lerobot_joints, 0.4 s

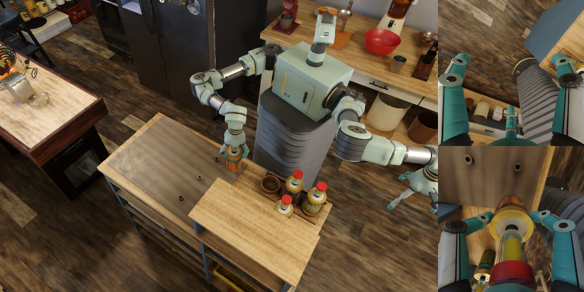R joints 85 18 -79 106 132 -125 -38, 442 -27 172, 0 -1 -100, -99 17 0, 67, tips 0 -41 146, 37 22 146, -35 21 146. L joints 116 20 77 114 -82 -101 60, 164 587 281, 0 0 -100, 96 -27 0, 142, tips 0 82 147, 71 -41 147, -71 -41 147. Torso joints 383. Base. Camera 990 540 1221, -39 -48 -79, -76 64 -1
{"right_j1.pos": 85.1, "right_j2.pos": 17.7, "right_j3.pos": -79.2, "right_j4.pos": 106.2, "right_j5.pos": 131.7, "right_j6.pos": -125.1, "right_j7.pos": -38.4, "right_grip.pos": 47, "right_thumb_x.pos": 0.0, "right_thumb_y.pos": -41.3, "right_thumb_z.pos": 146.3, "right_index_x.pos": 36.9, "right_index_y.pos": 21.6, "right_index_z.pos": 146.3, "right_middle_x.pos": -34.8, "right_middle_y.pos": 20.5, "right_middle_z.pos": 146.5, "left_j1.pos": 115.5, "left_j2.pos": 20.4, "left_j3.pos": 76.7, "left_j4.pos": 113.7, "left_j5.pos": -81.7, "left_j6.pos": -101.3, "left_j7.pos": 60.1, "left_grip.pos": 100, "left_thumb_x.pos": 0.0, "left_thumb_y.pos": 82.0, "left_thumb_z.pos": 146.6, "left_index_x.pos": 71.1, "left_index_y.pos": -41.0, "left_index_z.pos": 146.5, "left_middle_x.pos": -71.1, "left_middle_y.pos": -41.0, "left_middle_z.pos": 146.5, "t1.pos": 383.3, "forward.pos": 0.0, "left.pos": 0.0, "turn_left.pos": 0.0}

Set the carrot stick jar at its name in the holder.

{"right_j1.pos": 84.9, "right_j2.pos": 1.5, "right_j3.pos": -79.5, "right_j4.pos": 101.9, "right_j5.pos": 131.5, "right_j6.pos": -126.5, "right_j7.pos": -41.7, "right_grip.pos": 37, "right_thumb_x.pos": 0.0, "right_thumb_y.pos": -11.3, "right_thumb_z.pos": 135.6, "right_index_x.pos": 0.7, "right_index_y.pos": -2.0, "right_index_z.pos": 129.3, "right_middle_x.pos": 0.0, "right_middle_y.pos": 0.0, "right_middle_z.pos": 129.9, "left_j1.pos": 115.5, "left_j2.pos": 20.4, "left_j3.pos": 76.6, "left_j4.pos": 113.8, "left_j5.pos": -81.8, "left_j6.pos": -101.3, "left_j7.pos": 60.0, "left_grip.pos": 100, "left_thumb_x.pos": 0.0, "left_thumb_y.pos": 82.0, "left_thumb_z.pos": 146.6, "left_index_x.pos": 71.1, "left_index_y.pos": -41.1, "left_index_z.pos": 146.5, "left_middle_x.pos": -71.1, "left_middle_y.pos": -41.0, "left_middle_z.pos": 146.5, "t1.pos": 383.2, "forward.pos": -0.1, "left.pos": 0.1, "turn_left.pos": 0.0}
